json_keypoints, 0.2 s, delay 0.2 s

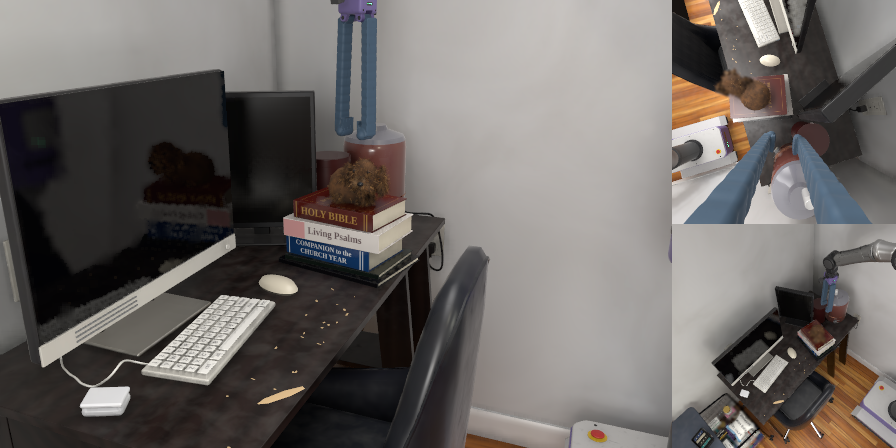R 863 -2 1014, 2 0 -100, 92 -40 2, 45. Camera 322 1404 1270, 37 -87 -32, -92 -39 -1
{"arm": {"points": [860.3, -2.0, 1134.1, 833.3, 11.3, 1013.5, 892.6, -14.3, 1014.7]}}

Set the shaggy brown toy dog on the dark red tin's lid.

{"arm": {"points": [828.3, 91.7, 1132.2, 781.9, 84.3, 1011.9, 876.2, 100.4, 1012.6]}}
